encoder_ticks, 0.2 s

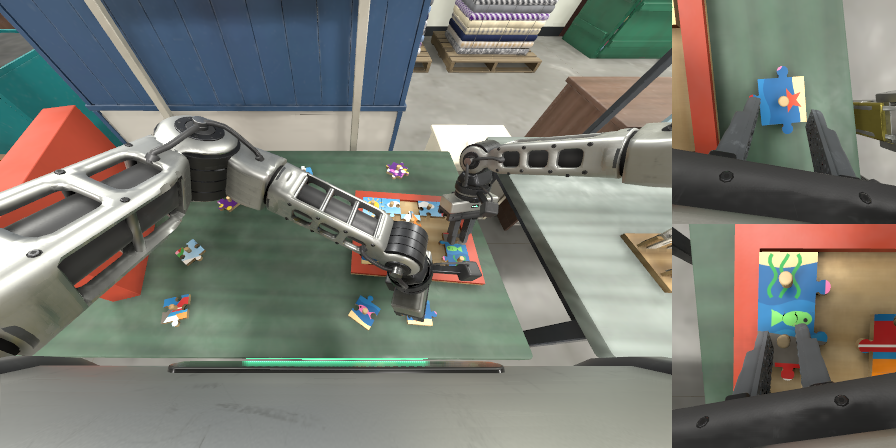R joints 84 44 -122 78 -76 76 -159, 394 -312 35, -40 -6 -91, -16 99 0, 22. L joints 75 -7 -112 98 -109 49 0, 225 -172 64, -14 -38 -92, -94 35 0, 44. Torso joints 477. Base. Head 0 57. Camera 110 0 537, 55 0 -84, 0 -100 0
3000,2543,661,2936,1180,2909,240,22,2897,1972,773,3162,811,2607,2044,44,477,0,0,2048,2048,2696

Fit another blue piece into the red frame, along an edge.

3001,2543,661,2936,1180,2909,240,0,2897,1972,773,3162,811,2607,2044,44,477,0,0,2048,2049,2695
